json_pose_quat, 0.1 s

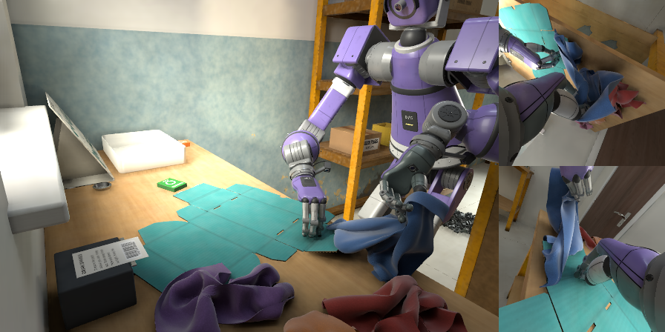R 523 90 755, 17 30 -94, 45 82 35, 0, tips 14 53 120, 23 47 124, 3 52 125, -13 51 122. L 494 284 886, 74 58 -34, -25 71 66, 0, tips 24 -48 122, 18 -60 128, 5 -38 121, -13 -47 122. Base. Camera 1036 560 1155, -53 -78 -33, -83 55 2
{"right": {"position": [0.523, 0.090, 0.755], "rotation": [0.045, 0.246, 0.953, 0.171], "gripper": 0.000, "thumb": [0.014, 0.053, 0.120], "index": [0.023, 0.047, 0.124], "middle": [0.003, 0.052, 0.125], "ring": [-0.013, 0.051, 0.122]}, "left": {"position": [0.494, 0.284, 0.886], "rotation": [0.430, 0.044, 0.818, 0.380], "gripper": 0.000, "thumb": [0.024, -0.048, 0.122], "index": [0.018, -0.060, 0.128], "middle": [0.005, -0.038, 0.121], "ring": [-0.013, -0.047, 0.122]}, "base": [0.000, 0.000, 0.000]}

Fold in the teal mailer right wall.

{"right": {"position": [0.520, 0.084, 0.731], "rotation": [0.040, 0.247, 0.956, 0.151], "thumb": [0.019, 0.071, 0.110], "index": [0.019, 0.033, 0.117], "middle": [0.005, 0.042, 0.121]}, "left": {"position": [0.495, 0.291, 0.891], "rotation": [0.430, 0.042, 0.816, 0.384], "thumb": [0.019, -0.070, 0.109], "index": [0.020, -0.033, 0.117], "middle": [0.005, -0.038, 0.120]}}
